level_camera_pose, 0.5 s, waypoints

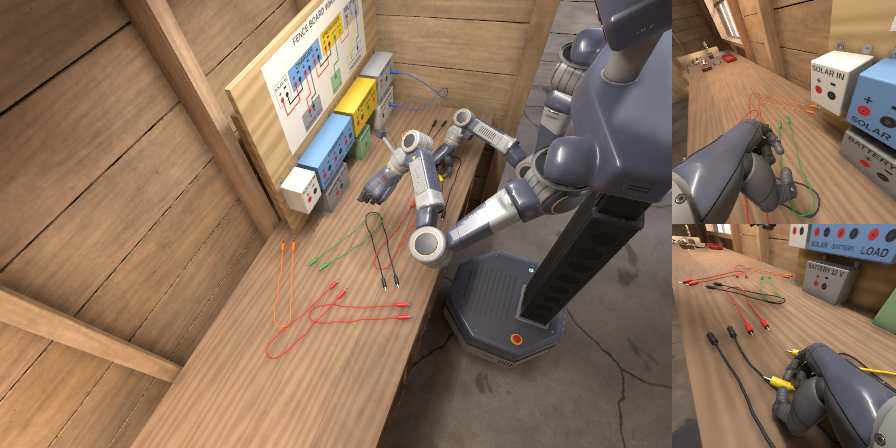R 239 1050 911, 7 86 -51, -99 0 -15, 0, tips 19 35 105, 18 58 107, 7 44 67, -10 40 59, -21 40 54. L -36 867 724, -32 90 29, 69 0 73, 11, tips 17 -29 106, 18 -66 108, 6 -44 74, -10 -40 66, -21 -39 60. Base. Camera 1047, -13 81 58, 99 16 0
R560762478507586449401500485000t500500500i500500500m500500500r500500500l500500500 L491717431468590529569500573011t500500500i500500500m500500500r500500500l500500500 B500500500

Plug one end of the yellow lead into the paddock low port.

R560761477507586449401500485000t500511495i502491495m500501495r500501497l500501497 L491717431468590529568500573011r500500499
